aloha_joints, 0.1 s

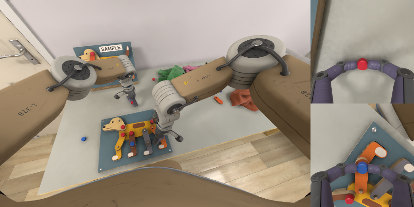R joints 95 -8 -111 104 -68 -2 63, 273 -34 31, 0 0 -100, -74 67 0, 14, tips 0 -16 129, 0 15 129. L joints 88 -8 -133 35 -59 30 4, 506 151 -3, 0 0 -100, 76 65 0, 15, tips 0 17 129, 0 -15 129. Torso joints 472. Base. Head 0 53. Camera 98 1 552, 59 0 -81, 0 -100 0
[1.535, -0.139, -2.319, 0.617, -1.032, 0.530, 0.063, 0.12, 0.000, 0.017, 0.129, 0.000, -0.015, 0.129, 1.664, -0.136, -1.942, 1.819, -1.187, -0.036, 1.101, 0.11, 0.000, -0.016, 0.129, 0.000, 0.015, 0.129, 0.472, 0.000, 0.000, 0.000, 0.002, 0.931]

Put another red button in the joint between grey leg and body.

[1.536, -0.139, -2.319, 0.617, -1.032, 0.530, 0.064, 0.01, 0.000, 0.004, 0.123, 0.000, 0.005, 0.118, 1.658, -0.138, -1.947, 1.815, -1.185, -0.040, 1.099, 0.00, 0.000, -0.005, 0.122, 0.000, -0.001, 0.121, 0.472, 0.000, 0.000, -0.001, 0.004, 0.931]
